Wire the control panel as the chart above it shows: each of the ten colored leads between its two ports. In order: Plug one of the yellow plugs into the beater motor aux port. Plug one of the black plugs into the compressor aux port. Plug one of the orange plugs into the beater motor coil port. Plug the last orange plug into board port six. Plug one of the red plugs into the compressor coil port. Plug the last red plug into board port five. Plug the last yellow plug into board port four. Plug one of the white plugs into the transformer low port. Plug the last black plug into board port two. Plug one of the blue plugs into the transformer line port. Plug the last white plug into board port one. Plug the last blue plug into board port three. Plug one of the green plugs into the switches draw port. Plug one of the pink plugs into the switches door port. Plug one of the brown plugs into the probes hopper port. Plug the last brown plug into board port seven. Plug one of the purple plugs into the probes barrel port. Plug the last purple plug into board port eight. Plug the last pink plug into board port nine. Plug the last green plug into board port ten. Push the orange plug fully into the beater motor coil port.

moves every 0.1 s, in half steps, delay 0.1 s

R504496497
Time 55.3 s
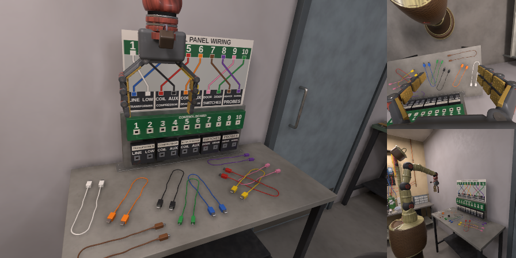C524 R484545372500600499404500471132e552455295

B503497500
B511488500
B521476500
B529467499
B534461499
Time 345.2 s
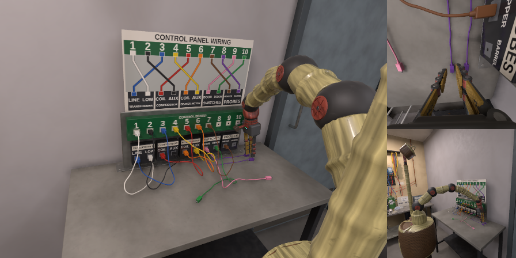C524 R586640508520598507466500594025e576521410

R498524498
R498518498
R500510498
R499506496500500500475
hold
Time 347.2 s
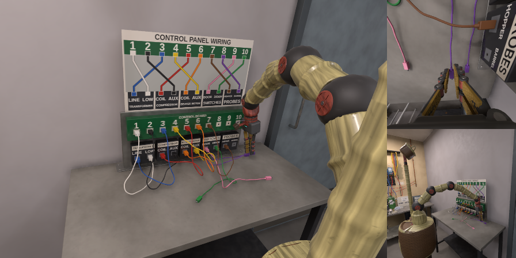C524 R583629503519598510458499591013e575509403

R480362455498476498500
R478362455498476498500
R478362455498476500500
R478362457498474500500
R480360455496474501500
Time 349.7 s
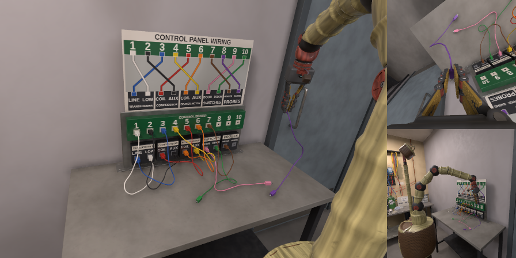C524 R605570481501598521400501503012e589472366

R468632534502474500500
R456626538502474500500
R444622541502474500500
R433614547502474502500
R421608549502474502500
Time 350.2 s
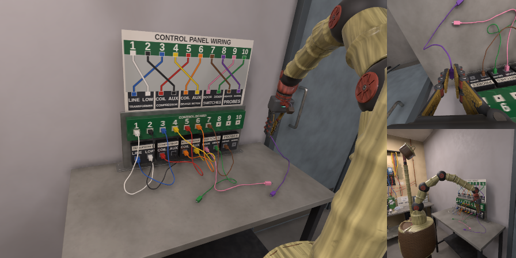C524 R594606493496598520403500477012e588489386

R412598553504476499500
R406588552504476499500
R418566543502482502500
R437546532502490502500
R457528520502494502500
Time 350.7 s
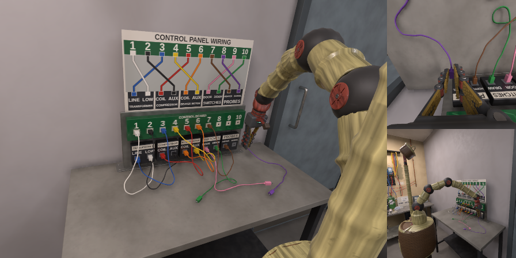C524 R576626505493598519408500461012e582504399

R470518512
R481510508
R487506504
hold
R496498499
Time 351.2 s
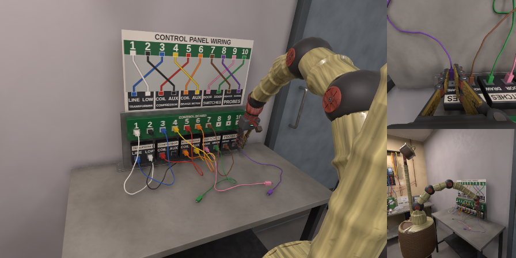C524 R570631508492598520408500460012e578509403

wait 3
R500496500
R498496502
R498498502502498502500
R496498503
R498496502
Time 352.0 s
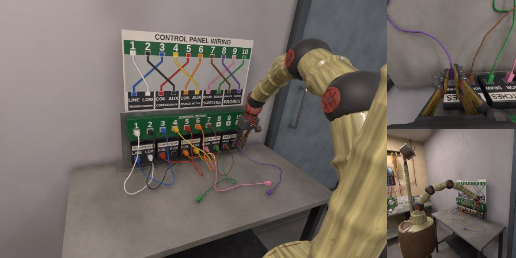C524 R569631509491598520409500459012e578510403

R498494502
R498496500500500502500
hold
hold
hold
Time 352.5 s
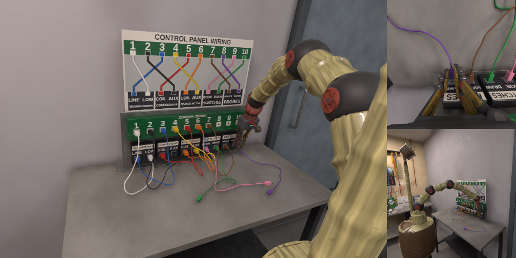C524 R569631510490597520409499459012e578510404

R500494500
R498494500
R498494502
R496494503
R497494505
R495496505
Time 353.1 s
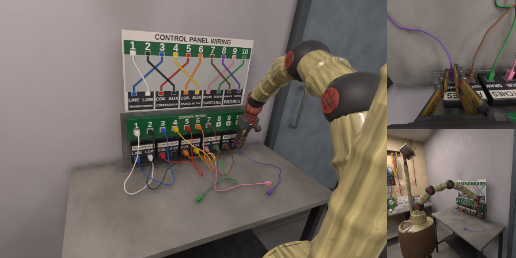C524 R569631511490597520409499459013e578511404

R495498507502500500500
R494498509
R494496511
R493496516
R493494518504500501500
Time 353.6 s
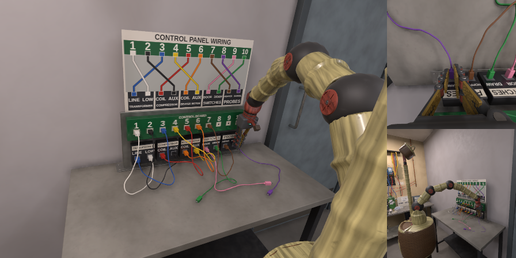C524 R568630512490597520409499459012e578512405

R493494520
R493492520
R494490521507502503500
R492490526509502503500
R500498498500500500500
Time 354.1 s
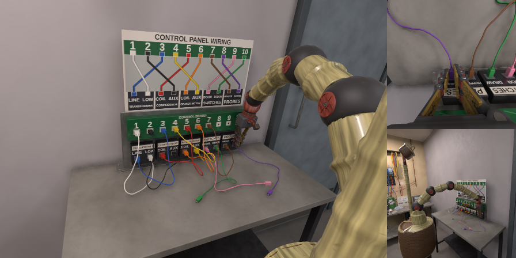C524 R568630513489598519409498458013e578515407

hold
hold
R500498498502500500500
hold
hold
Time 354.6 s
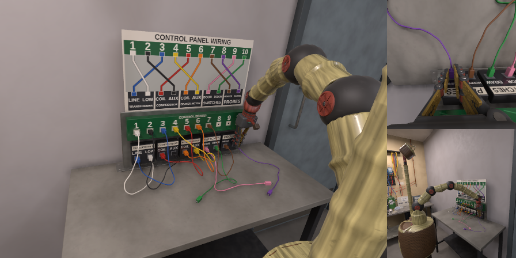C524 R568630513490598519409499458012e578514407

hold
hold
hold
R499496496
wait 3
R499496496500500500510
R501496496500500500509
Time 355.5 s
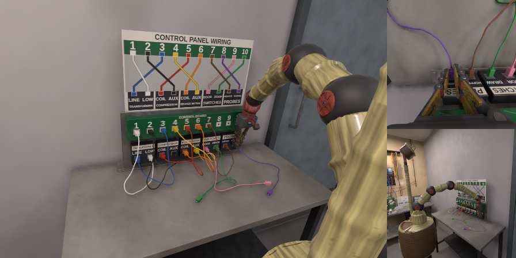C524 R568630513490598519409499458012e578513406

hold
hold
hold
R500496498
hold
hold
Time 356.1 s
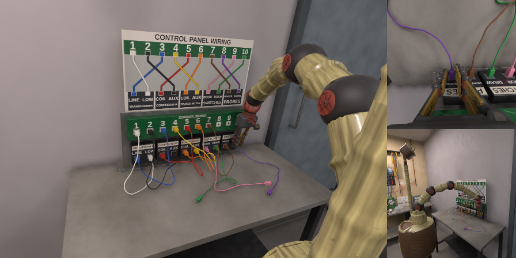C524 R568630513490598519409499458022e578513406

R501494494
R505490483
R511486470500494500500
R520480452500482498503
R526476440498466498500
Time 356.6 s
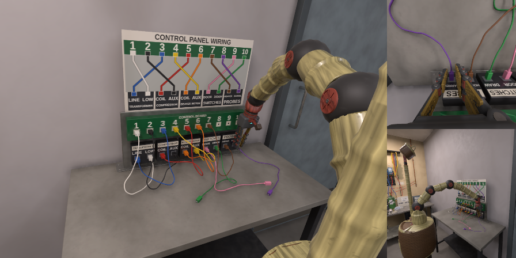C524 R570629508489598518412499453022e579508403

R527474434497452496500
R526480432495442497500
R526484432495438497500
R526488430495438497500
R526490430497438494500
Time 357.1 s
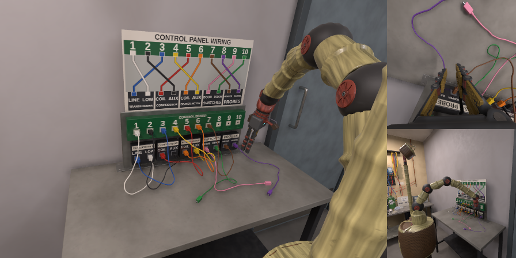C524 R577624491485598510444500417025e584499395

R526492428497438494500
R526498428497438494500
R526502430497438494500
R526504430499438494500
R524508431499438494500
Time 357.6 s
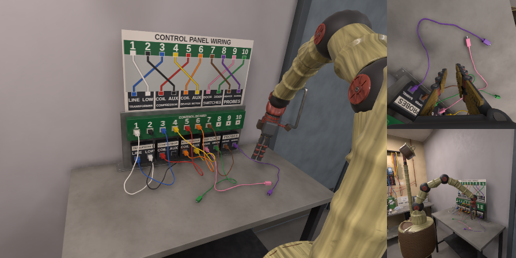C524 R584624475486599502491500400025e586494389

R524510431499438494500
R524512431499438494500
R524512433501438494500
R524514433501438496500
R524518433501438496500
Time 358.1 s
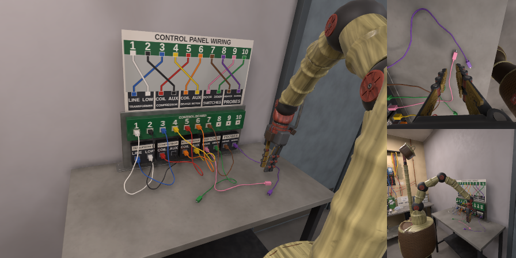C524 R590628458491600496546500411025e588490382

R523522437501444496500
R519526446501458496500
R515526459502472498500
R508522474500486498500
R502518487
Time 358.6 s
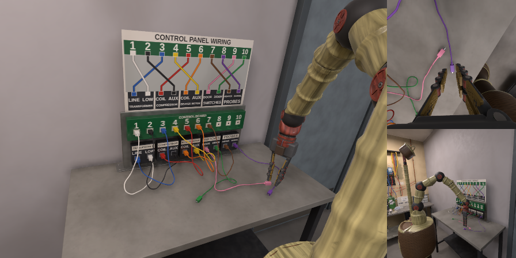C524 R596635444495600496576501435025e589488378

R499510496
R500502498500500500500
hold
hold
hold
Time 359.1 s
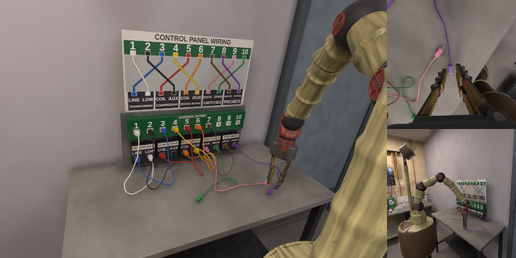C524 R596637444496600495577500436025e590489378

hold
R498500498
R498504498
R498512498
R498518500
R498524500
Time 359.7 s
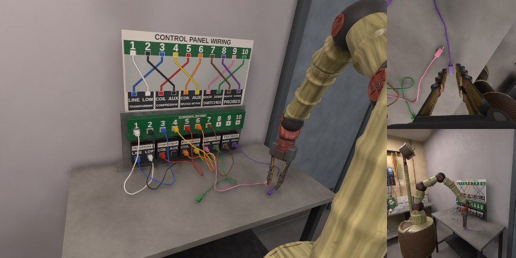C524 R595639444496600495577500436025e590491380

R498528500502498500500
R498526498
R499518496
R499510496
R499506496500500500475
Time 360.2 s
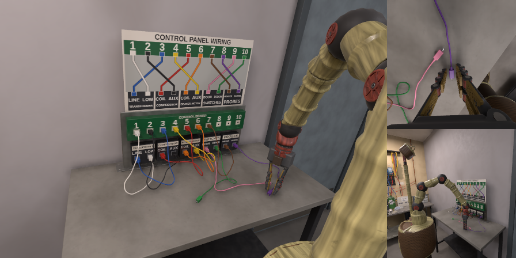C524 R595646444496600495577500436025e590494383

hold
hold
hold
hold
hold
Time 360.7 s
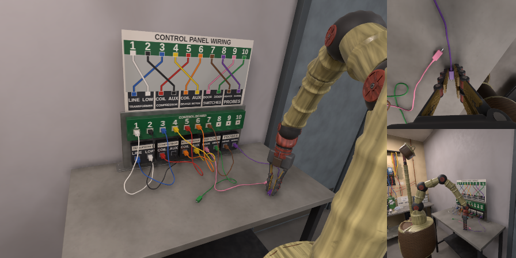C524 R595647444496600495577500436014e590495383

hold
hold
R498494498
R498484502
R497468505500504500500
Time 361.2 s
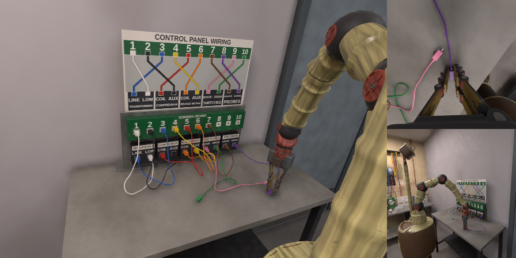C524 R595647444496600495577500436013e590494383

R494446511500516500500
R489428516500532500500
R480416522500546500500
R470416524500556502500
R462420527500562502500
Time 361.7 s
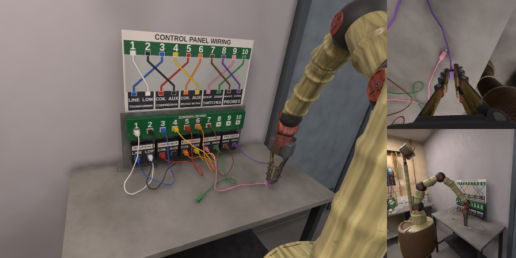C524 R593633448495600496562500422013e588488378

R456422528498564500500
R450426529498562500500
R447430532500562502500
R444438537500562502500
R440444541500562502500
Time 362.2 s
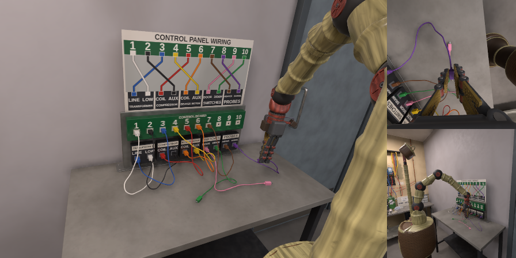C524 R582614456494600499511500401013e583481373

R440452550500562502500
R441460554500564502500
R439466558500564502500
R440474562502562500500
R441478566502562500500
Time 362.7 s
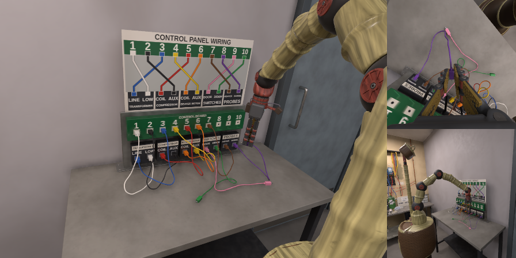C524 R566603469494600502456499410013e576481376

R441484566502562502500
R441488568502562502500
R445490565502560502500
R452492558502546502500
R462494548502530502500
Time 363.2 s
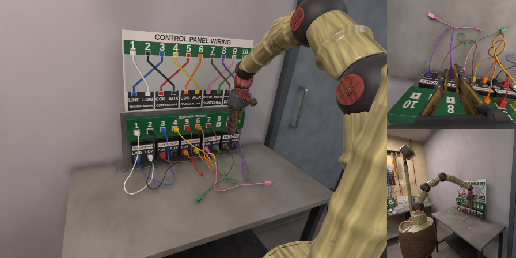C524 R550600487497600505416500446013e568489387

R472494534502516502500
R482494524
R488494514
R493496507
hold
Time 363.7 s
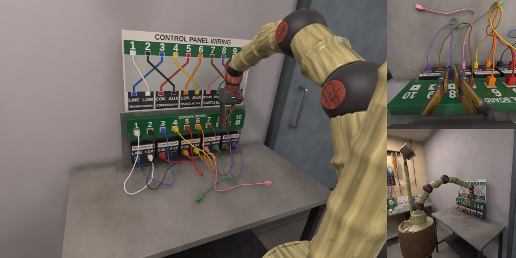C524 R543599496497600507409500459013e564495394

R500496500
hold
hold
hold
hold
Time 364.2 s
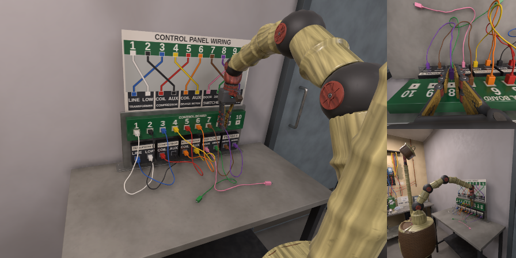C524 R543599497497600507409500459013e564496394

hold
hold
R504498497500502500500
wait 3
R500496500
R500496502
R499496504498500500500
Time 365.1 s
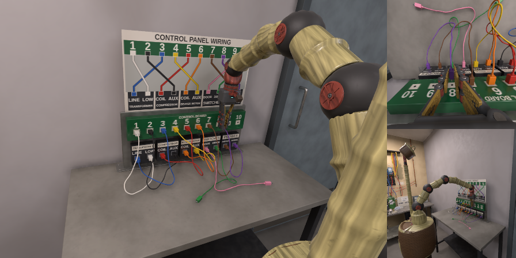C524 R543599497497600507408500460013e564496394

R499496504
R501498504498502500500
R500496502
hold
hold
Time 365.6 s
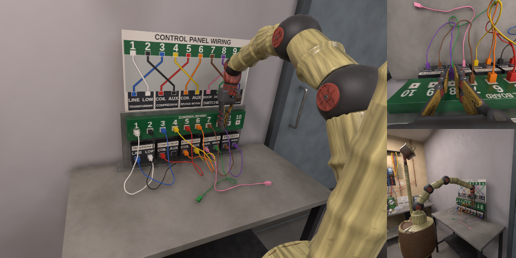C524 R542599499497600505408499461013e564498396

R502496498
hold
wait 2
R500496500498498498500
R499496504
R495496507498500498500
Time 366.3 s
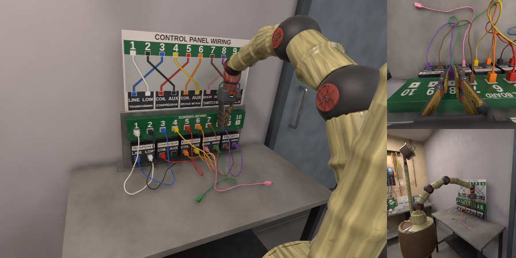C524 R542599499498600504408500460013e564499397

R495496507
R497496507
R497498509
R496498511
R496498513
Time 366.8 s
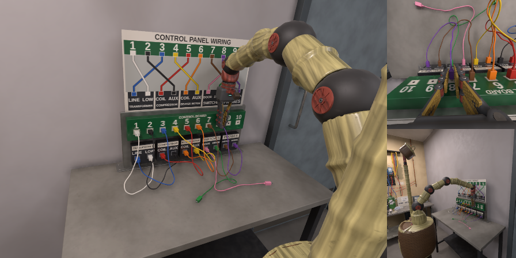C524 R541599501498600503408500460013e563501399

R495496515504500501500
R495496517
R493494520507500503500
R493494520
R502498500500500500500
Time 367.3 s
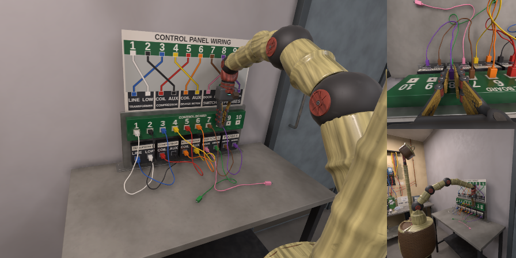C524 R540599502498600503408499460013e562504401

R502498500504500501500
R502498500504500501500
hold
R500496500
hold
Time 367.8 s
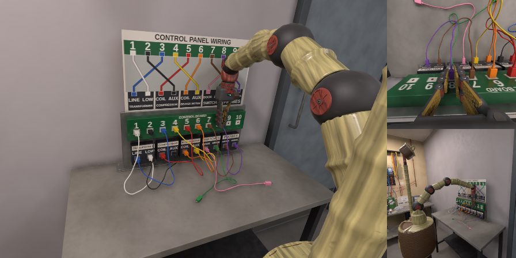C524 R540599502498600504408500460013e563503400

hold
R500498500504500501500
hold
hold
R500496500500500500510
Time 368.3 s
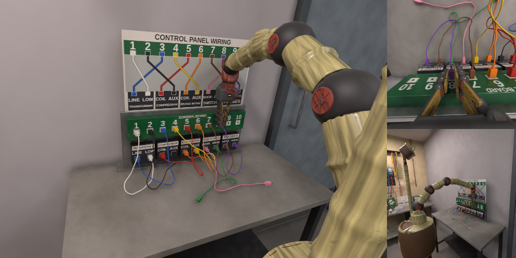C524 R540599502498600505408500460013e563502399

R500496500500500500509
hold
hold
hold
hold
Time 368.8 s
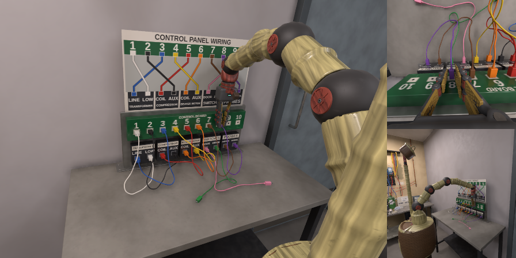C524 R540599503498600505408500460021e563502399

R502496498
R503488493
R507476484502502502500
R520464466502514502503
R536460451502530500503
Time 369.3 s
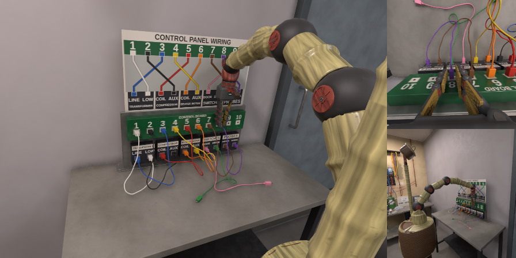C524 R542595500497600506407500463022e564497395

R552478440500546500503
R562504438500558500503
R567530441498564502503
R566540447498564502500
R564546450498564500500
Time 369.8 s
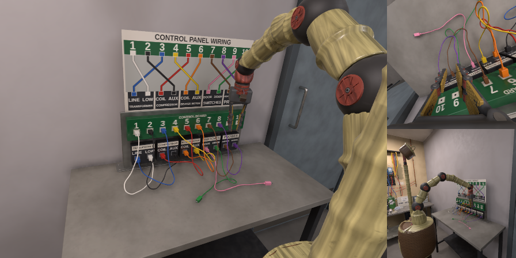C524 R557598485500600507401499512025e570487384

R564548450500564498500
R562550450500564500500
R560550452500564500500
R560552452500564500500
R561552454500564500500
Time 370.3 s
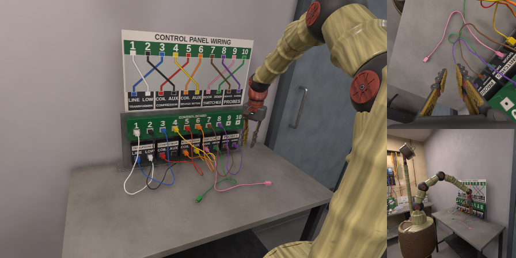C524 R573612473504600506424499565025e576485381

R561554454500564500500
R561554454500564498500
R559556455500564498500
R555558455500562500500
R546554461500550500500
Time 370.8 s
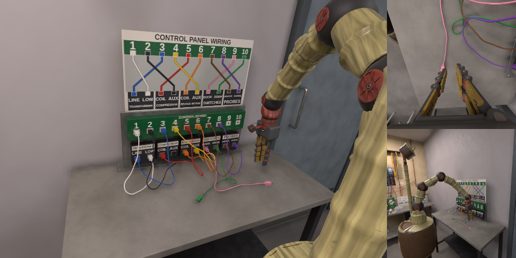C524 R589627462506600502472500596025e582488382

R535548471500534498500
R521536482502518498500
R510528488500508500500
R503514495
hold
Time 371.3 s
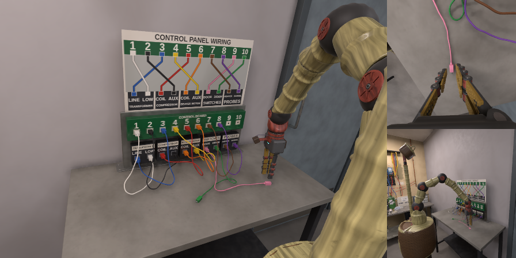C524 R594637458506600501488500599025e585492384

hold
hold
hold
R497498496
hold
hold
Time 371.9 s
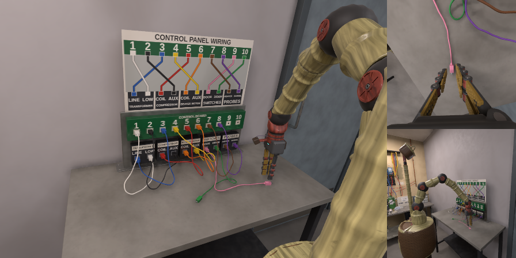C524 R594637458507600501488500599025e585492384

hold
R498500498
R498504498
R498512498
R498518498
R497524496500500502500
R498526498
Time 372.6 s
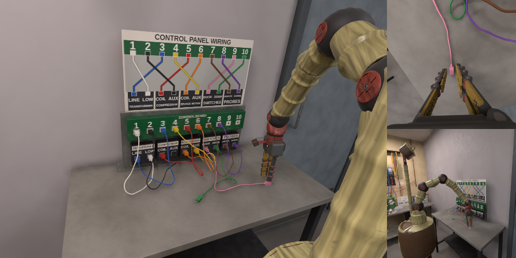C524 R594640458507600501488500599025e585494386

R500524498
R500520498
R500510498
R498504498500500500475
R498500498
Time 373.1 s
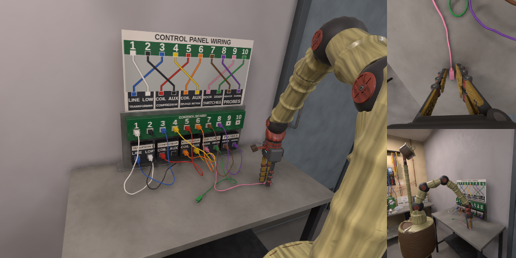C524 R593646458506600501488500599025e585498388

hold
hold
hold
hold
hold
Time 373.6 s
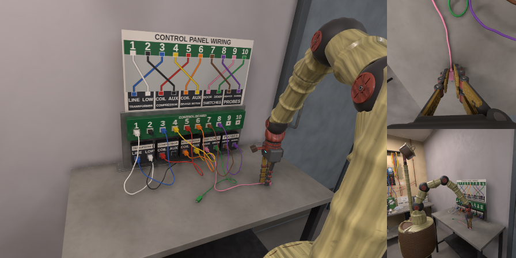C524 R593647458506600500488500599013e585498389

hold
R500494498
R500482498
R500466498502496500500
R494444503502482500500
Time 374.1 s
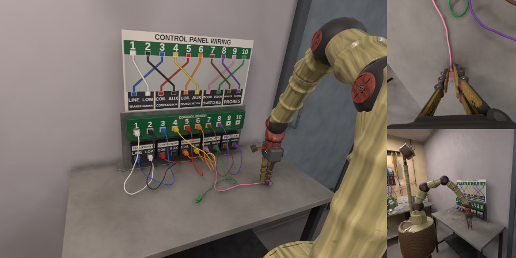C524 R593646458506600500488500599012e585498388

R485428509500466500500
R477422516498452498500
R469424522498442498500
R465428531500436498500
R461430533500436500500
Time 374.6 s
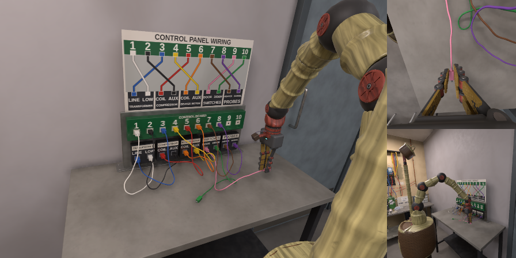C524 R589629462506600503457500590012e583489382

R457432534500436500500
R456434537500436500500
R454438539500436498500
R455440541500436498500
R455442543500436500500
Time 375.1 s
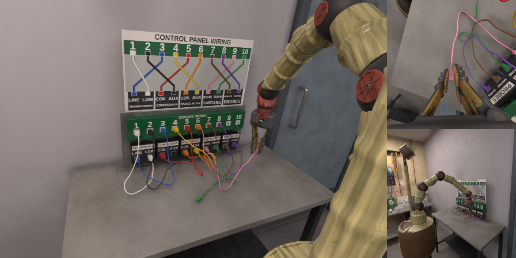C524 R578613472504600506414500552012e578485380

R454444547500436500500
R454452551500436500500
R453458555500436500500
R452468562500436500500
R457476563502440500500
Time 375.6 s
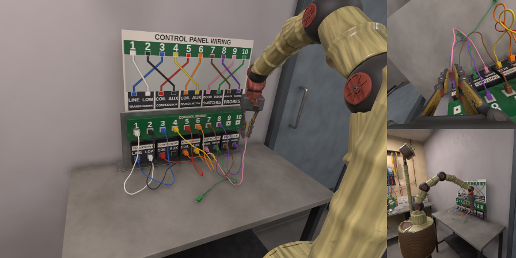C524 R566600485501600506400501496012e574487385

R464490559502454502500
R471498552502470502500
R481504538502484502500
R487502527502492500500
R493500516
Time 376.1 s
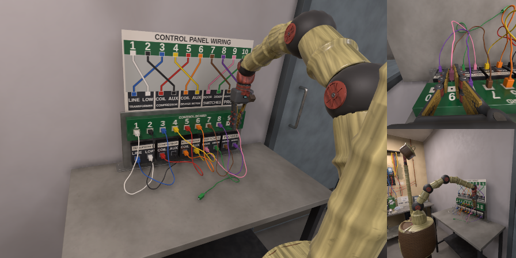C524 R556599500498600506408500460012e570497396

R496498509
hold
R500498500
hold
hold
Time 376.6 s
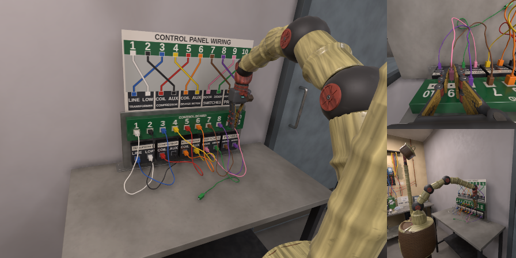C524 R556599502498600507409501460012e570498397

hold
hold
hold
R503496495
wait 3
R500498500
